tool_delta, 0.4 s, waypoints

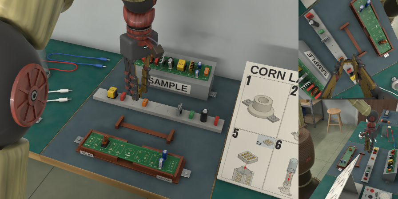R -18 557 739, 0 100 1, -78 0 -62, 29. Camera 1520, 1 63 78, 100 -2 0

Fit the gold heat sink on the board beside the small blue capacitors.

R549525499500500598496
